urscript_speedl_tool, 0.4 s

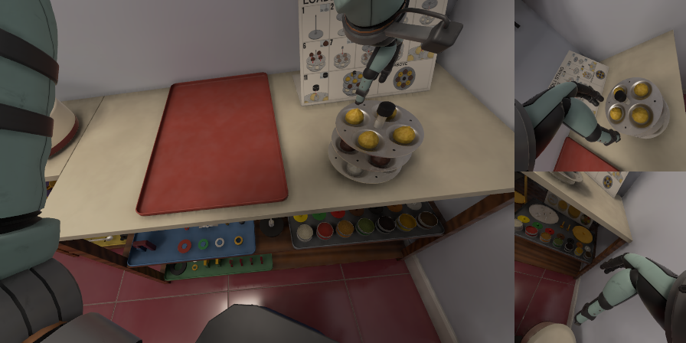R 447 428 -59, -9 99 -4, 37 8 92, 81, tips 13 -10 103, 18 89 104, 3 90 105. L 168 224 322, 1 100 0, -63 1 -78, 60, tips 12 -3 104, 20 -75 106, 5 -76 105. Base. Head 22 41. Camera 474, -8 81 58, 100 9 0

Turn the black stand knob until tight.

speedl(in_tool([0.000, 0.000, 0.000, 0.00, 0.00, 0.00]), a=5) # right
rq_move(0) # right
set_thumb([0.000, 0.000, 0.000]) # right
set_index([0.000, 0.000, 0.000]) # right
set_middle([0.000, 0.000, 0.000]) # right
speedl(in_tool([-0.024, 0.062, -0.032, -0.01, 0.00, -0.28]), a=5) # left
rq_move(66) # left
set_thumb([0.000, 0.000, 0.000]) # left
set_index([0.000, 0.000, 0.000]) # left
set_middle([0.000, 0.000, 0.000]) # left
set_base([0.000, 0.000, 0.000])
set_head([0.00, 0.00])
